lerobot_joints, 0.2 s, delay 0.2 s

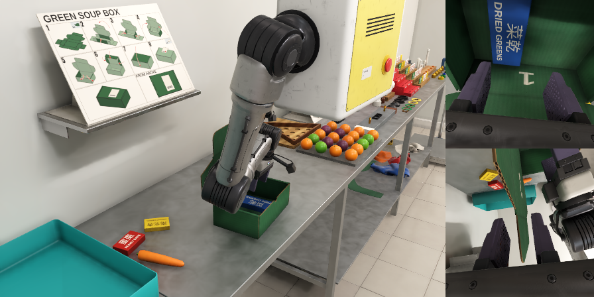R joints 52 60 -85 112 111 -44 -72, 381 -175 264, -13 75 -64, -99 -17 0, 30. L joints 16 5 -73 99 5 -97 80, 282 -72 114, 20 3 -98, -12 99 0, 66. Torso joints 622. Base. Camera -441 942 763, 60 -70 -39, -76 -65 0
{"right_j1.pos": 52.1, "right_j2.pos": 59.8, "right_j3.pos": -85.0, "right_j4.pos": 112.2, "right_j5.pos": 111.3, "right_j6.pos": -43.5, "right_j7.pos": -72.4, "right_grip.pos": 32, "left_j1.pos": 15.9, "left_j2.pos": 5.0, "left_j3.pos": -72.8, "left_j4.pos": 99.4, "left_j5.pos": 5.2, "left_j6.pos": -97.4, "left_j7.pos": 80.1, "left_grip.pos": 70, "t1.pos": 622.0, "forward.pos": 0.0, "left.pos": 0.0, "turn_left.pos": 0.0}

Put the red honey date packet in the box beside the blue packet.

{"right_j1.pos": 52.1, "right_j2.pos": 59.7, "right_j3.pos": -85.0, "right_j4.pos": 112.2, "right_j5.pos": 111.1, "right_j6.pos": -43.4, "right_j7.pos": -72.3, "right_grip.pos": 32, "left_j1.pos": 16.4, "left_j2.pos": 21.5, "left_j3.pos": -74.7, "left_j4.pos": 115.0, "left_j5.pos": 11.6, "left_j6.pos": -95.9, "left_j7.pos": 69.6, "left_grip.pos": 76, "t1.pos": 622.7, "forward.pos": 0.0, "left.pos": -0.2, "turn_left.pos": 0.0}
